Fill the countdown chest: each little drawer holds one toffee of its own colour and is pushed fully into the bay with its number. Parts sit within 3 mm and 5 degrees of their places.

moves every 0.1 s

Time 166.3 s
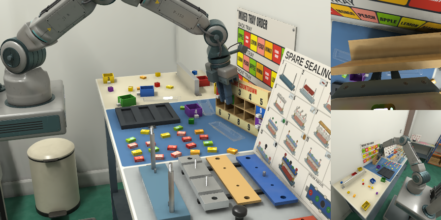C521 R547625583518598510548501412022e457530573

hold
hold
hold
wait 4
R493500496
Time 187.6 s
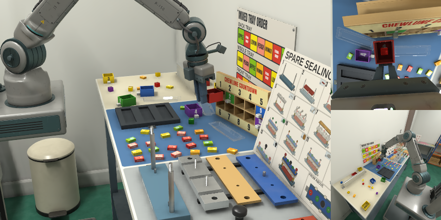C521 R527624581511599506548500412013e447518575

hold
hold
hold
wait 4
R498503508
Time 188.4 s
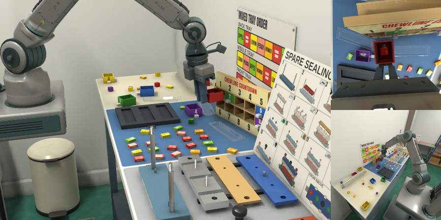C521 R527624581511599506548500412013e447518576

R497505515
R500505516
R505502511
R506501506
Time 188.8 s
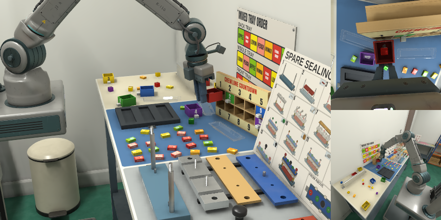C521 R528625587511599506548500412013e448518578

R504500503
R503500502
R504500502
R505500503
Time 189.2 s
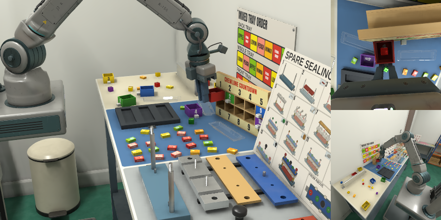C521 R529625588511599506548500412013e449519579

R505500503
hold
hold
hold
hold
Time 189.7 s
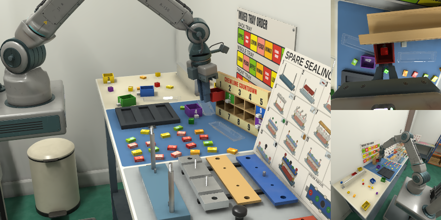C521 R530625588511599506548500412013e450520579

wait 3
R504500502
R509500504
R511500506
R510500506
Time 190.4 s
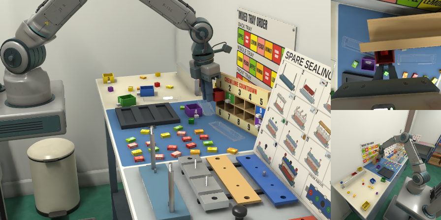C521 R533625590511599506548500412013e452521580

R508500505
R507500503
R505500502
R503500501500500500510
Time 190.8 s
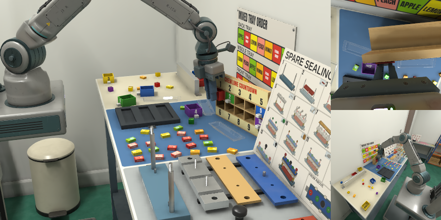C521 R536625591511599506548500412013e454523581

R501500501500500500509
R500499500500500499500
R499499500502500496500
R499498499504500493500
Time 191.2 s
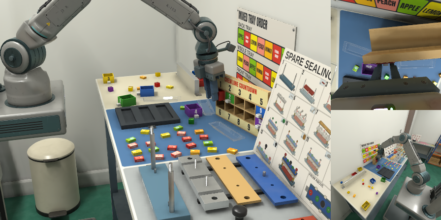C521 R536625592513599507548500412022e453522581

R500499499503500494500
R502499501
R504500503
R504500502
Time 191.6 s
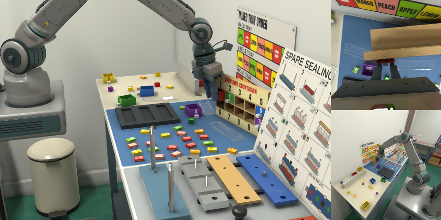C521 R537625592518598510548500412022e452521579

R504500501
R504500502
R504500502
R503500502
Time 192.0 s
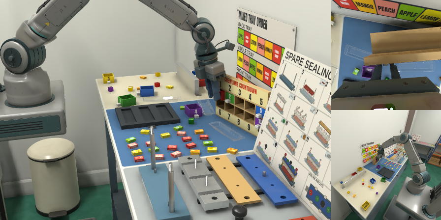C521 R539625593518598510548500412022e453522579

R503500502
R504500503
R504500502
R504500502
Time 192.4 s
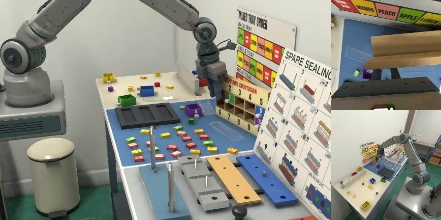C521 R540625594518598510548500412022e454523580

R503500502
R503500502
hold
hold
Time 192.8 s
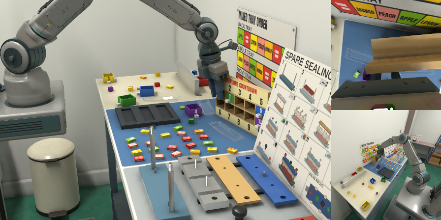C521 R541625594518598510548500412022e455524581

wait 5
R494499497
R487499493
R479499489
R473500491
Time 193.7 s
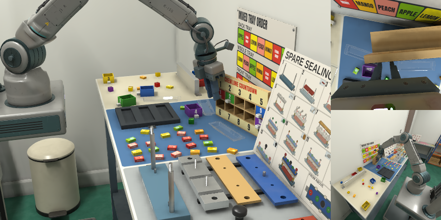C521 R537625592518598510548500412022e451521579

R469500506500503501500
R467500524500505502500
R464500541500508504500
R460501549500509505503
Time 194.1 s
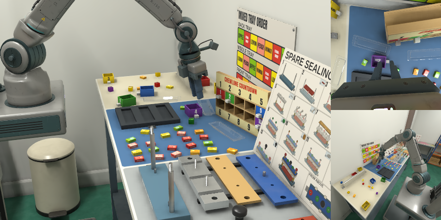C521 R525625597517598509544501410022e445513584

R458500553500510505500
R458500554500510504500e484484531
R457500553500511504500
R457501553500510504500
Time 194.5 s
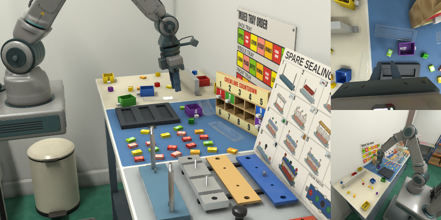C521 R505625621512599506528503404025e437506598

R457501553499510505500
R457501554499510505503
R457500553499510504500
R457501553500510504500
